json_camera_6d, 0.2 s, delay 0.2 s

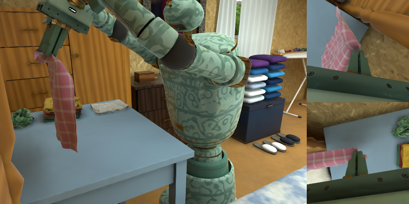R -345 -169 710, -39 92 4, -51 -25 82, 2. L -241 -117 532, -39 92 3, -61 -24 -76, 3. Base. Camera 1204, -1 -95 -30
{"right": {"position": [-0.345, -0.169, 0.710], "rotation": [-0.767, -0.300, -0.567, -0.509, -0.253, 0.823], "gripper": 0.002}, "left": {"position": [-0.241, -0.117, 0.532], "rotation": [0.687, 0.316, -0.655, -0.612, -0.237, -0.755], "gripper": 0.003}, "base": [0.000, 0.000, 0.000]}

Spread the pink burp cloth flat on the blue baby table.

{"right": {"position": [-0.339, -0.170, 0.712], "rotation": [-0.768, -0.300, -0.566, -0.508, -0.254, 0.823], "gripper": 0.002}, "left": {"position": [-0.237, -0.118, 0.534], "rotation": [0.686, 0.315, -0.655, -0.612, -0.237, -0.755], "gripper": 0.005}, "base": [0.000, 0.000, 0.000]}
